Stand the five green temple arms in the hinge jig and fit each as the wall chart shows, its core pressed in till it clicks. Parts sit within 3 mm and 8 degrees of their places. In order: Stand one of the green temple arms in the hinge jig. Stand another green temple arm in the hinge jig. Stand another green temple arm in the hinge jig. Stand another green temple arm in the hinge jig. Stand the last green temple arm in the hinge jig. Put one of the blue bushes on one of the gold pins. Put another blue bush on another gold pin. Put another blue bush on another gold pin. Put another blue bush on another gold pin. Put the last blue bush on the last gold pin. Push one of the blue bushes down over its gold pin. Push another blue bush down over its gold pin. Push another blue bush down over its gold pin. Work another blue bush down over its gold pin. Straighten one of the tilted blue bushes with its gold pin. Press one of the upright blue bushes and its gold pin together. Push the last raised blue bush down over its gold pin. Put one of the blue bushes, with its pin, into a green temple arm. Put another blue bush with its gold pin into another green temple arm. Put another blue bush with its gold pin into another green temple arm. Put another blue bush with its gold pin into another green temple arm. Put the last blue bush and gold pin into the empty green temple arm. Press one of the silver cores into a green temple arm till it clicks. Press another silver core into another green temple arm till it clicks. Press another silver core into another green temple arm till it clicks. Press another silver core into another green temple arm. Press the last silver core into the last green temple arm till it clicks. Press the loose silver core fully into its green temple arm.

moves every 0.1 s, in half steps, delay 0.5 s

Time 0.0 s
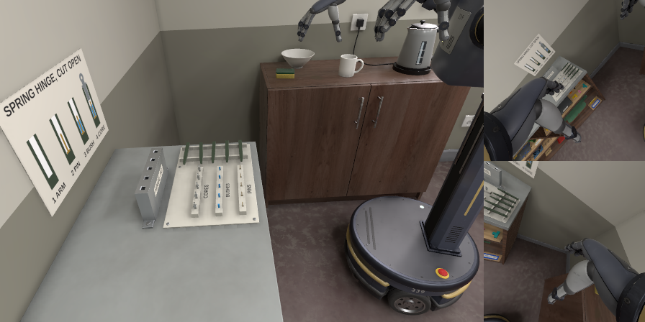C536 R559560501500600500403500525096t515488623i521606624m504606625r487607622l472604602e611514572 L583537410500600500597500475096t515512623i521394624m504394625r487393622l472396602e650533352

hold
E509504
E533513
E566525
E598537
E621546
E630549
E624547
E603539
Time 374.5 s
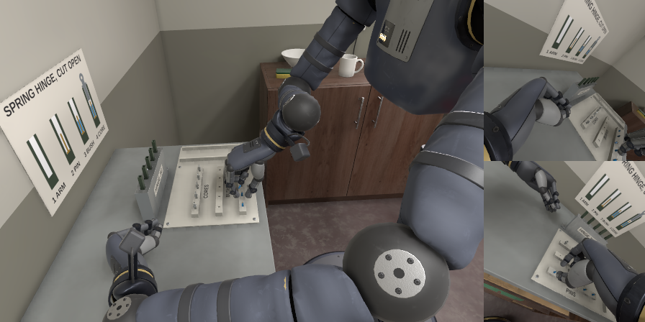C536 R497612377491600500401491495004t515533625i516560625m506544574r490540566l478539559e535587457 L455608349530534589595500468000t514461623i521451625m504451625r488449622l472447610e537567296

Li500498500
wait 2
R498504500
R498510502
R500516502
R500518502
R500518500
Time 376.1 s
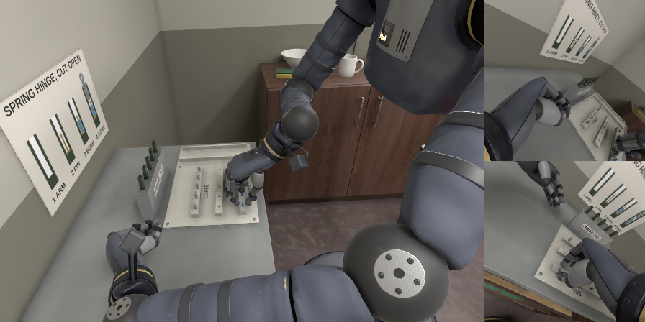C536 R497618377491600500401491494004t515533625i516560625m506544574r490540566l478539559e537588458 L455608349530534589595500468000t514461623i521451625m504451625r488449622l472447610e537567296

hold
Rt500506500i500496500
hold
Rt500506500i500495500
Rt500506500i500495500
Rt500502500 Li500498500
Rt500503499i500498499m500500499
Rm500500498r500500499l500500499
hold
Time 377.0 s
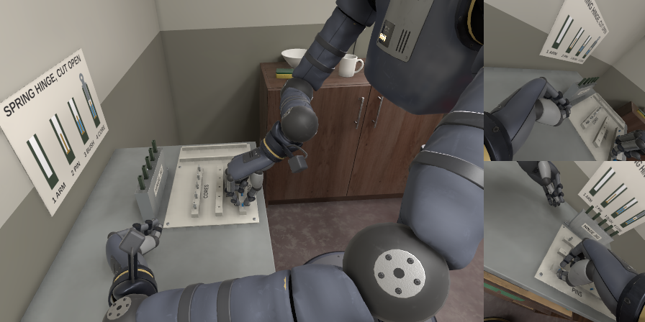C536 R497618377491600500401491494000t515538625i516556626m506544574r490540566l478539559e537588458 L455608349530534589595500468000t514461623i522452625m504451625r488449622l472447610e537567296

Rt501503499r500500498
R500496500
R498490500
R486478499
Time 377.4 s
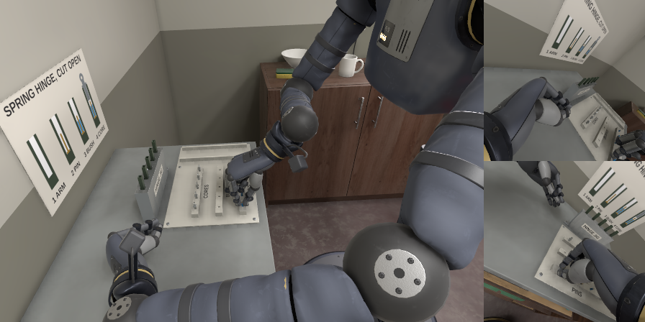C536 R497618377491600500401491494000t515539625i516555626m506544574r490540566l478539559e537588458 L455608349530534589595500468000t514461623i521452625m504451625r488449622l472447610e537567296

R466464498e471482492
R440450497e457472488
R414440497e449466483
R399434494e445460477
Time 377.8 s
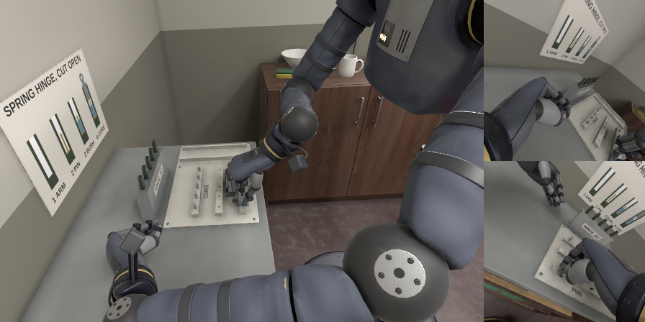C536 R497618377491600500401491494000t515539625i516556626m506544573r490540564l478539558e537588458 L455608349530534589595500468000t514461623i521452625m504451625r488449622l472447610e537567296

R394432494e443454475
R394432494e445450475
R394434494e448446473
R402446495e457450474
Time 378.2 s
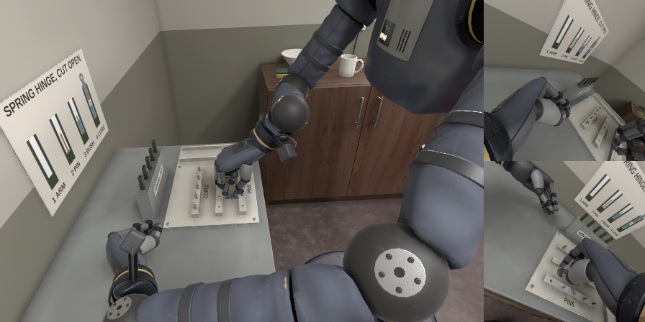C536 R484607376491600500401491495000t515540625i516556626m506544573r490540564l478539558e528582455 L455608349530534589595500468000t514461623i521452625m504451625r488449622l472447610e537567296

R412466495e467458478
R430486496
R454500499
R476510499
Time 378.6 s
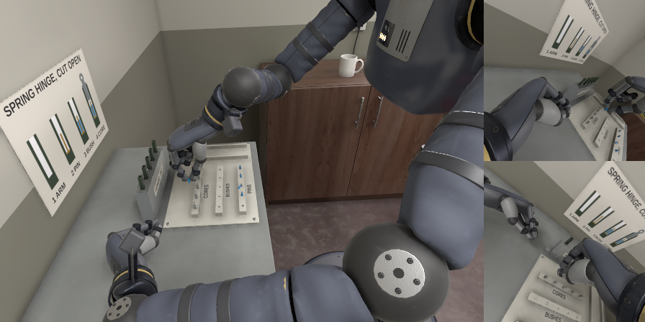C536 R463594375492600500401492494000t515540625i516556626m506544573r490540564l478539558e516571449 L455608349530534589595500468000t514461623i521452625m504451625r488449622l472447610e537567296

R490512501
R498510500
R502508500
R502504500
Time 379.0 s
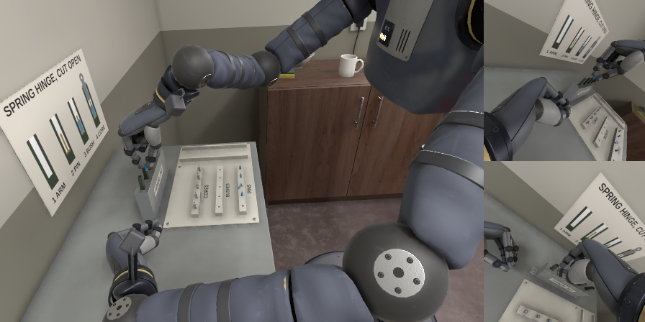C536 R445588374492600500400492494000t515540625i516556626m506544573r490540564l478539558e510564444 L455608349530534589595500468000t514461623i521452625m504451625r488449622l472447610e537567296

hold
hold
hold
hold
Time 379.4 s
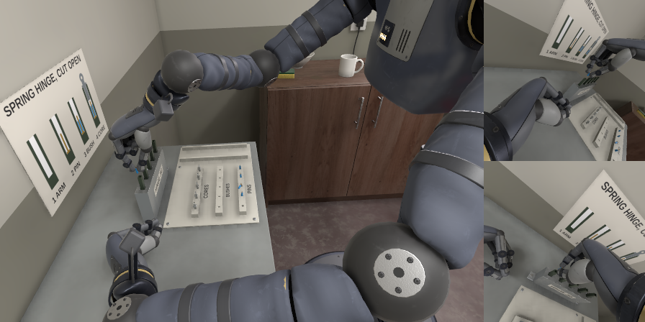C536 R443590374491600500401491494000t515540625i516556626m506544573r490540564l478539558e511564444 L455608349530534589595500468000t514461623i521452625m504451625r488449622l472447610e537567296

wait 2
R502502502 Li500497500
R502504502
R502504500t499502499m500500499l501500499
R502504500
R502506500
R500506500
R500506500
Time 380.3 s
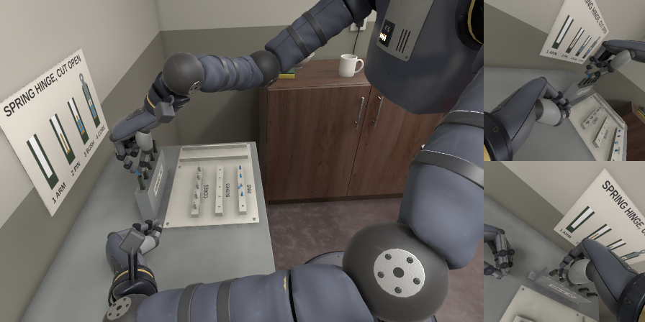C536 R444591374491600500401491494000t515540625i516556626m506544573r490540564l478539558e511565444 L455608349530534589595500468000t514461623i521452625m504451625r488449622l472447610e537567296

hold
hold
hold
hold
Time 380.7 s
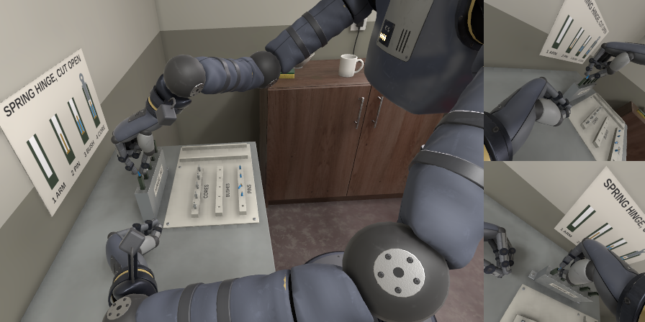C536 R444592374491600500401491494000t514539624i516556626m506544572r490540564l479539558e511565444 L455608349530534589595500468000t514461623i521452625m504451625r488449622l472447610e537567296

hold
R500502502
R500504502
R500504500t501502499
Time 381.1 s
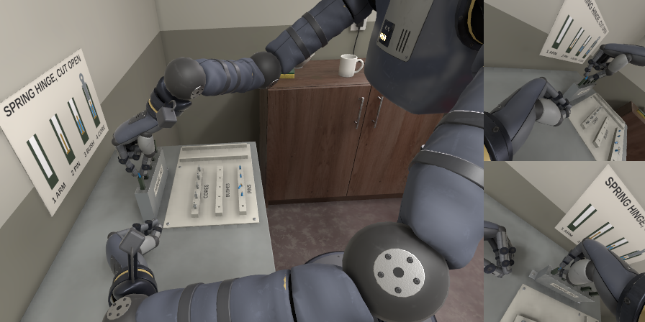C536 R444592374491600500401491494000t514539624i516556626m506544572r490540564l479539558e512566444 L455608349530534589595500468000t514461623i521452625m504451625r488449622l472447610e537567296

R500504500t501501500
Ri500499500
Rt500499500i500501500
Rt500498500i500502500
Rt499497500i499504500
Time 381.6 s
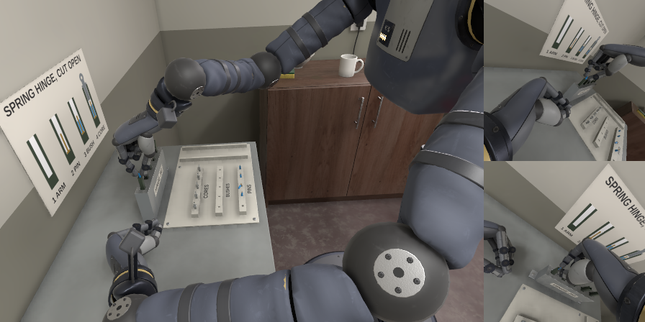C536 R444593374491600500401491494000t514539624i516556626m506544572r490540564l479539558e512566444 L455608349530534589595500468000t514461623i521451625m504451625r488449622l472447610e537567296

Rt499496500i499505500
Rt500496500i500503500m500500501r500500501l500500501
Rm500500502r500500502
Rl500500502
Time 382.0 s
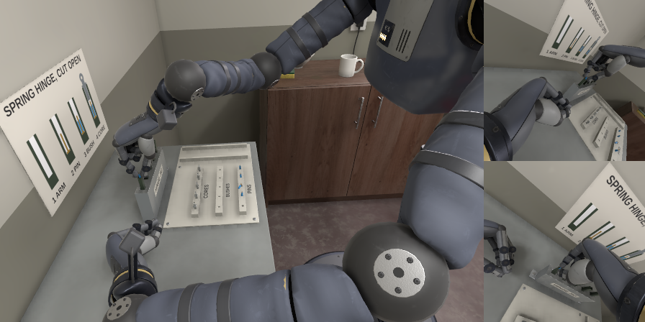C536 R444593374491600500401491494000t515538625i516557626m506544572r490540564l479539558e512566444 L455608349530534589595500468000t514461623i521451625m504451625r488449622l472447610e537567296

hold
Rm500500501
hold
R500498500
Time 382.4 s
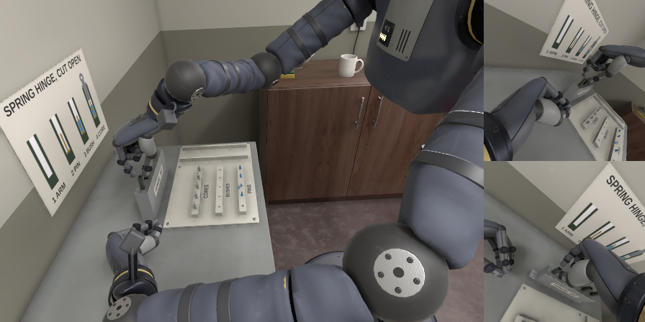C536 R444593374491600500401491494003t514534625i516560626m506544572r490540564l479539558e512566445 L455608349530534589595500468000t514461623i521451625m504451625r488449622l472447610e537567296

R502494500 Li501498500
R508490500
R524490503
R544494508
R571508512 Li500497500
R591522517e530538538
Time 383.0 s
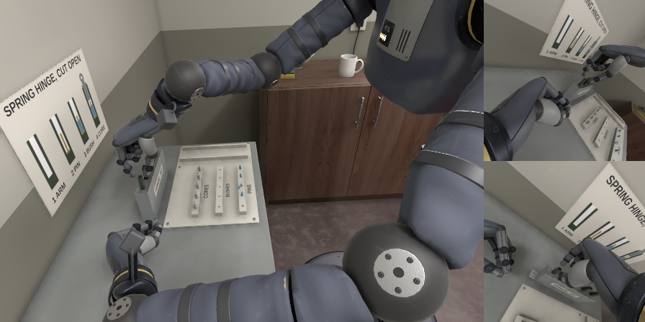C536 R444593374491600500401491494004t514533625i516561626m506544574r490540566l479539560e512566444 L455608349530534589595500468000t514461623i521451625m504451625r488449622l472447610e537567296

R603534524e540542544
R610544528e551546545
R614548528e555546545
R612548528e556542541
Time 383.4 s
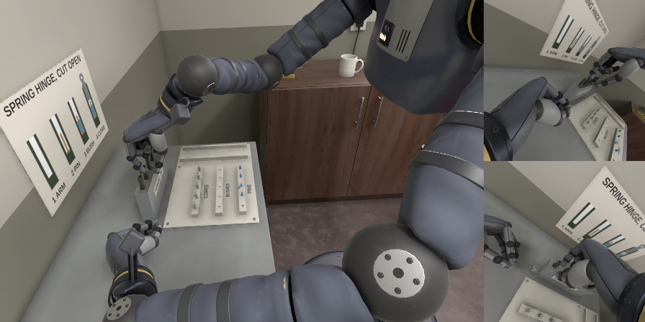C536 R456593376491600499401491494004t514533625i516561626m506544574r490540566l479539560e515570448 L455608349530534589595500468000t514461623i522452625m504451625r488449622l472447610e537567296

R600546525e552534537
R581542522
R555534515
R530526506
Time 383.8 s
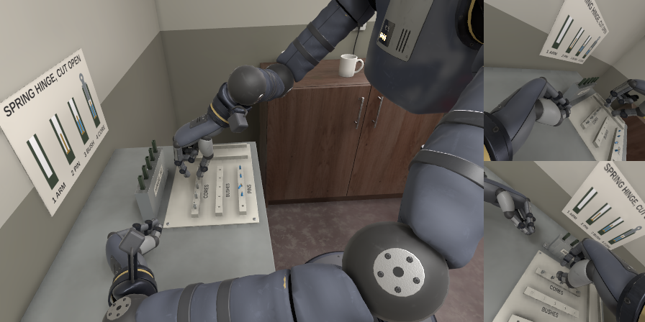C536 R480602382491600499401491494004t514533625i516561626m506544574r490540566l479539560e525580458 L455608349530534589595500468000t514461623i521452625m504451625r488449622l472447610e537567296

R510516501
R502510500
hold
hold
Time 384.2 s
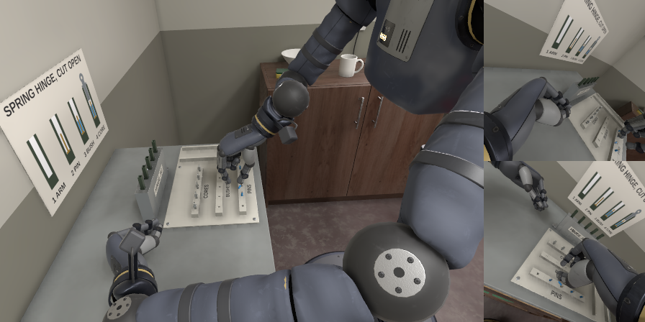C536 R495610386491600499401491495004t514533625i516561626m506544574r490540566l479539560e535586465 L455608349530534589595500468000t514461623i521452625m504451625r488449622l472447610e537567296

hold
hold
hold
R500504500
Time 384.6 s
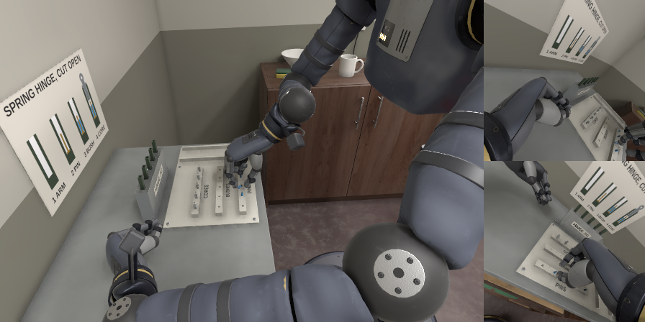C536 R496612386491600500401491495004t514533625i516561626m506544574r490540566l479539560e537586466 L455608349530534589595500468000t514461623i521452625m504451625r488449622l472447610e537567296

R500510500
R500516500
R500518500
R502518502
R502516502
R500512500
R498508500
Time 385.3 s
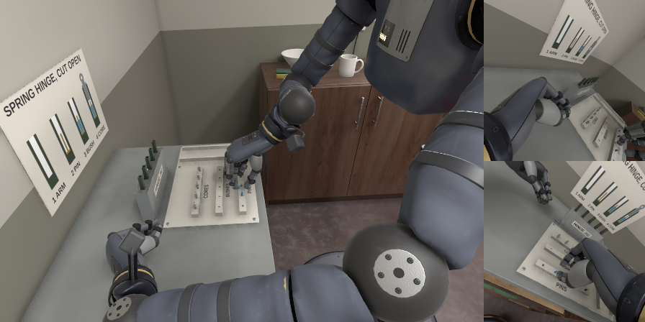C536 R496614386491600500401491494004t514533625i516561626m506544574r490540566l479539560e537587466 L455608349530534589595500468000t514461623i521451625m504451625r488449622l472447610e537567296

hold
hold
hold
hold
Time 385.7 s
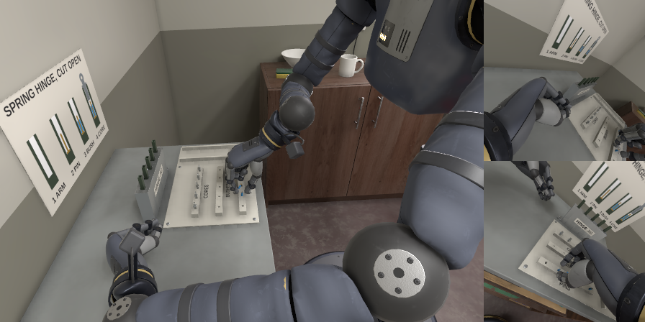C536 R496618386491600500401491495004t514533625i516561626m506544574r490540566l479539560e539587466 L455608349530534589595500468000t514461623i521451625m504451625r488449622l472447610e537567296

Li500498500
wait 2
Rt500506500i500494500
hold
Rt501506500i501493500
Rt501506500i501494500
Rt501502499i501497499m500500499
Rr500500499l500500499
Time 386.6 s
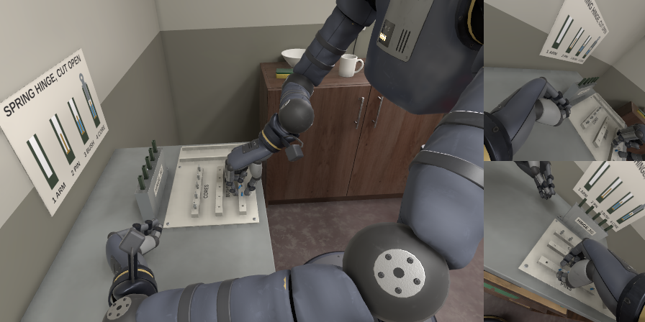C536 R496618386491600500401491494004t514533625i516560626m506544574r490540566l479539560e539587466 L455608349530534589595500468000t514461623i521452625m504451625r488449622l472447610e537567296

Ri500498499m500500498
Rt500502499l500500499
Rr500500499
R500496500
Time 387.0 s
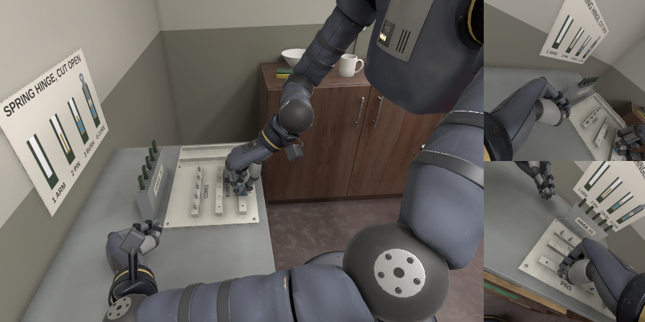C536 R496618386491600500401491494000t515539625i517554626m506544574r490540566l479539560e539587466 L455608349530534589595500468000t514461623i521452625m504451625r488449622l472447610e537567296

R498490500
R486478499
R466464498e471484492
R442450497e455476488
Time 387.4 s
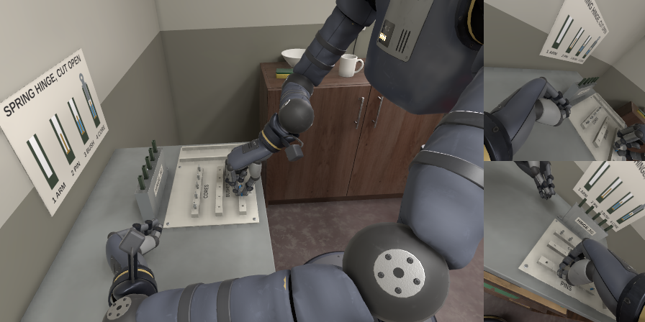C536 R496618386491600500401491494000t515538624i516554626m506544572r490540565l478539559e539587466 L455608349530534589595500468000t514461623i521452625m504451625r488449622l472447610e537567296

R416440495e445468481
R399434494e441462477
R394430496e441456475
R394432494e444452473
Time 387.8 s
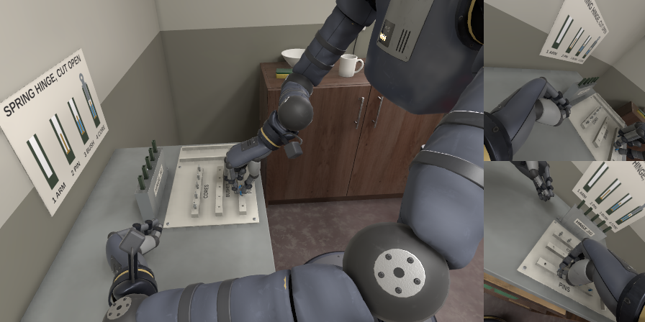C536 R494615386491600500401491494000t515538624i516554626m506544572r490540564l478539558e536586465 L455608349530534589595500468000t514461623i521452625m504451625r488449622l472447610e537567296

R394436496e446450473
R402448495e454454472
R412466497e465460476
R430484496
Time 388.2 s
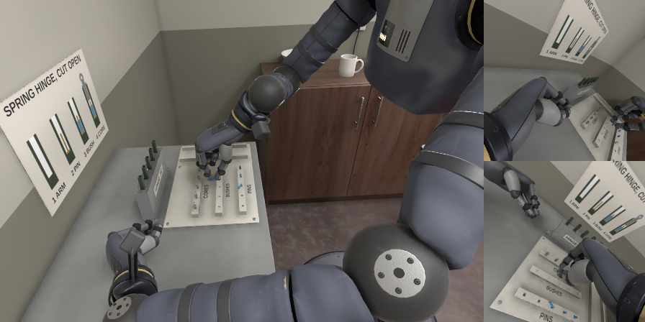C536 R475601385491600500401491494000t515538624i516554626m506544572r490540564l478539558e523578461 L455608349530534589595500468000t514461623i521452625m504451625r488449622l472447610e537567296

R454500499
R476510499
R490512501
R498510500
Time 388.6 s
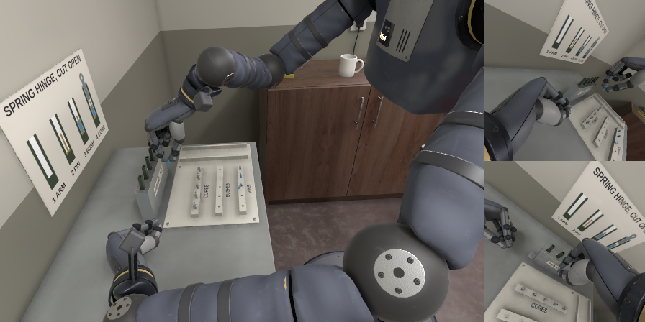C536 R452589383492600500400492494000t515538624i516554626m506544572r490540564l478539558e513567454 L455608349530534589595500468000t514461623i521452625m504451625r488449622l472447610e537567296

R502508500
hold
hold
hold
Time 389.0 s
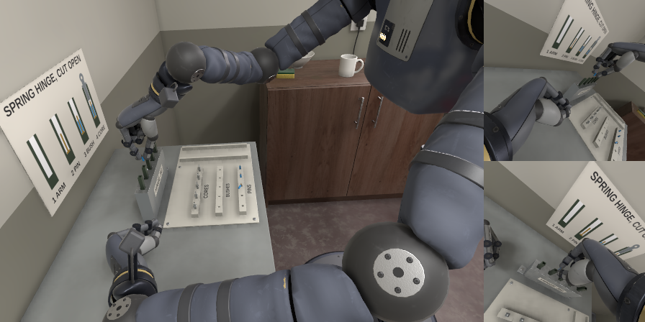C536 R443589383492600500401492494000t515538624i516554626m506544572r490540564l478539558e511565452 L455608349530534589595500468000t514461623i521452625m504451625r488449622l472447610e537567296

hold
hold
hold
hold
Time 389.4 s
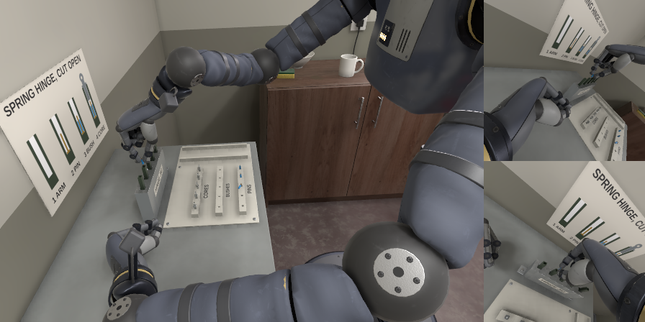C536 R443590383491600500401491494000t515538624i516554626m506544572r490540564l478539558e511566452 L455608349530534589595500468000t514461623i521452625m504451625r488449622l472447610e537567296

R500502500 Li501497500
R500504502 Lt501498499
R500506500
R500506500
R500506500
R500506500
R500506500
Lt501498500
Li500498500
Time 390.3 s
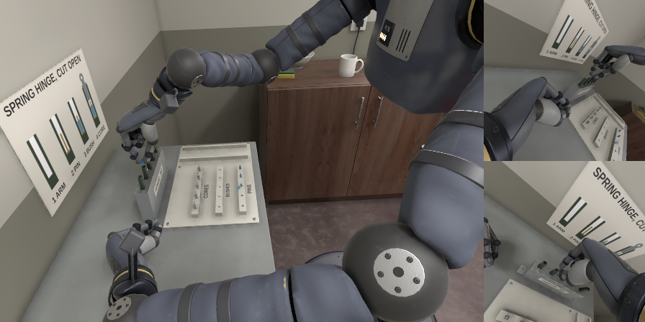C536 R443591383491600500401491494000t515538624i516554626m506544572r490540564l478539558e512566452 L455608349530534589595500468000t514461623i522452625m504451625r488449622l472447610e537567296

hold
hold
Lt501497499
hold
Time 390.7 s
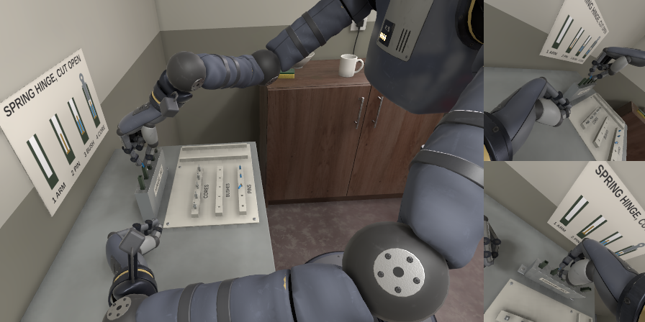C536 R443593383491600500401491494000t515538624i516554626m506544572r490540564l478539558e512567452 L455608349530534589595500468000t514461623i521452625m504451625r488449622l472447610e537567296

hold
R500500502
R500502502
R502504500
R502504500t499501500
R500502500t500501500i500499500
Rt500499500i500501500
Rt501498500i500502500
Rt501496500i500504500
Rt500496500i499505500
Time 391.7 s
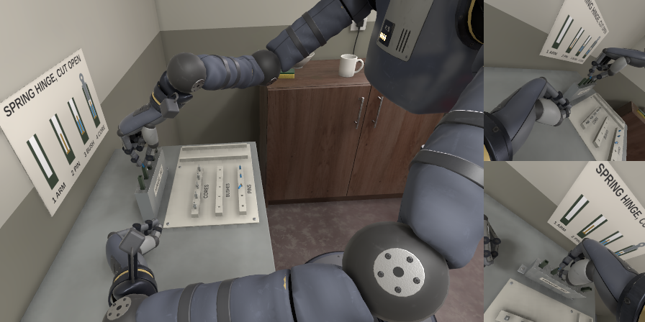C536 R443593383491600500401491494000t515538624i516554626m506544572r490540564l478539558e512567453 L455608349530534589595500468000t514461623i521452625m504451625r488449622l472447610e537567296

Rm500500501r500500501
Rt500499500l500500501
Rm500500502r500500501
Rr500500501l501500501
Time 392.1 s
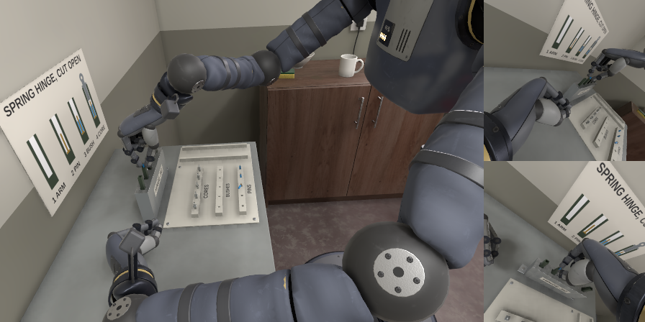C536 R443593383491600500401491494000t515536625i516556626m506544572r490540564l478539558e512567453 L455608349530534589595500468000t514461623i521452625m504451625r488449622l472447610e537567296

Li501497500
Lt501498499
R502498500
R504494500
R508492502
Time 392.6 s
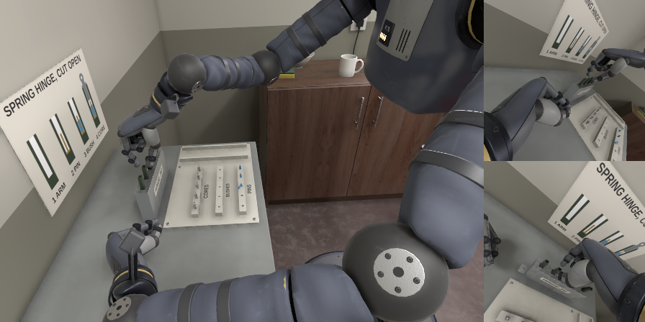C536 R443593383491600500401491494004t515533625i515560626m506544574r490540566l479539560e512567453 L455608349530534589595500468000t514461623i522452625m504451625r488449622l472447610e537567296

R524490505
R547494509
R571506520e524526537
R592522531e537534552 Li500498500
R602536540e549540559
R609544546e560542565 Lt501497500
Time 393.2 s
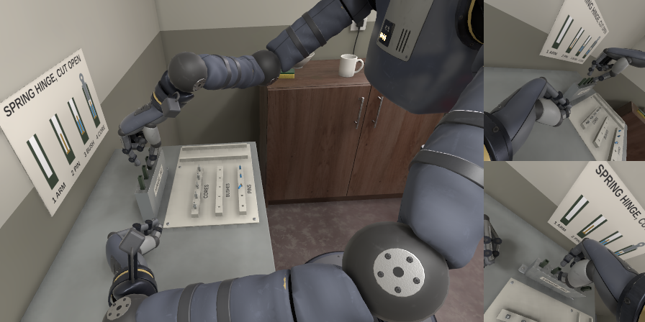C536 R444592383491600500401491494004t515533625i515560626m506544574r490540566l479539560e513567454 L455608349530534589595500468000t514461623i522452625m504451625r488449622l472447610e537567296

R611548550e566538566
R609548550e568532564
R598546543e563524559
R582542538e557516549
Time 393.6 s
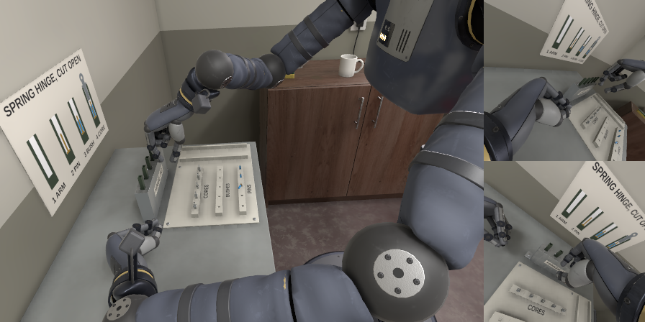C536 R461595388491600499401491494004t515533625i515560626m506544574r490540566l479539560e521575464 L455608349530534589595500468000t514461623i522452625m504451625r488449622l472447610e537567296

R555534525e540508534
R531526514
R512516505 Li500497500
R502510500
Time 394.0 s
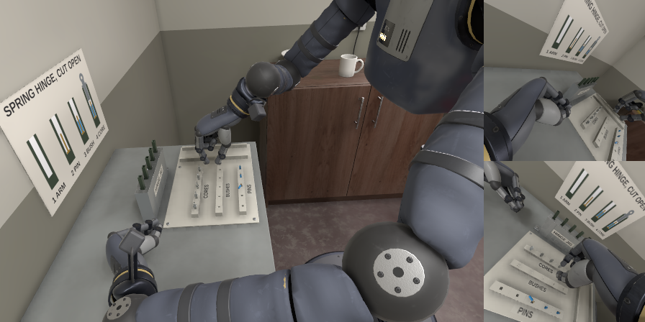C536 R485605399491600499401491494004t515533625i515560626m506544574r490540566l479539560e535582478 L455608349530534589595500468000t514461623i522452625m504451625r488449622l472447610e537567296

Lt501498499
R500502500
hold
hold
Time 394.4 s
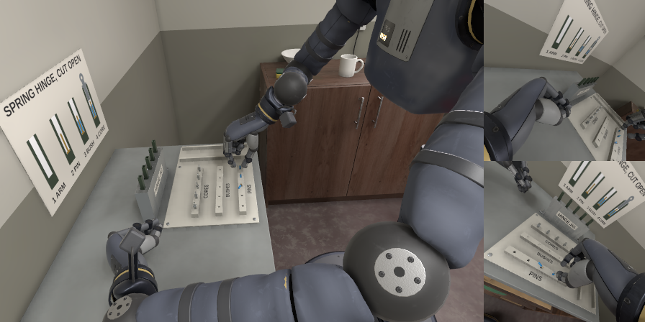C536 R496611404491600500401491494004t515533625i515560626m506544574r490540566l479539560e542583483 L455608349530534589595500468000t514460623i522452625m504451625r488449622l472447610e537567296

hold
R500504500
R500508500
R500514500
R500518500
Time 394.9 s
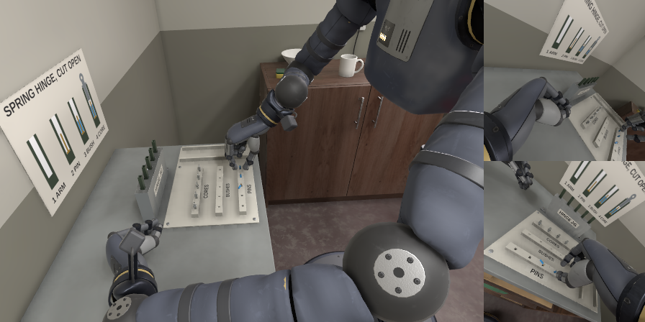C536 R496612404491600500401491494004t515533625i515560626m506544574r490540566l479539560e542583483 L455608349530534589595500468000t514461623i521452625m504451625r488449622l472447610e537567296

R502520500
R502516502
R500512500
R500508500
hold
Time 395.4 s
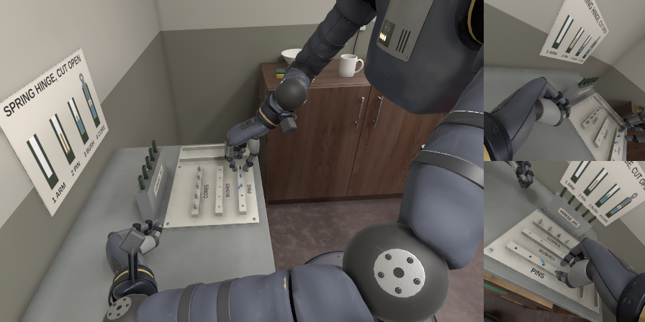C536 R495615404491600500401491494004t515533625i515560626m506544574r490540566l479539560e543584484 L455608349530534589595500468000t514461623i521452625m504451625r488449622l472447610e537567296

hold
hold
hold
hold
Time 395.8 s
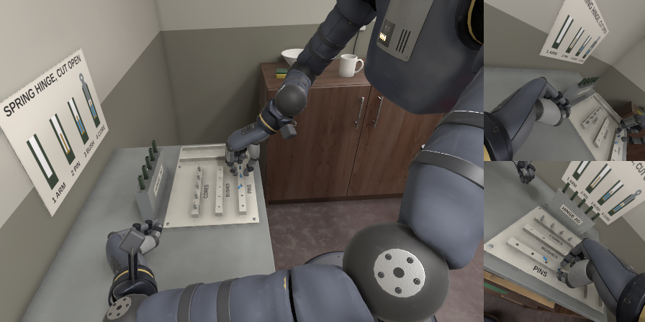C536 R496618404491600500401491494004t515533625i515560626m506544574r490540566l479539560e544584484 L455608349530534589595500468000t514461623i521452625m504451625r488449622l472447610e537567296

Rt500506500i501493500
hold
Rt500506499i501492499
Rt500506500
Rt500502499m500500499
Rr500500499l500500499
Rm500500498
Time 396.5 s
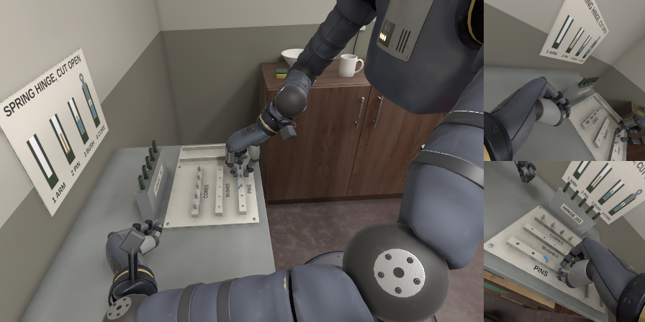C536 R496618404491600500401491494000t515536625i516557626m506544574r490540566l479539560e544584484 L455608349530534589595500468000t514461623i521452625m504451625r488449622l472447610e537567296

Rr500500498
hold
R500496500
R498490500
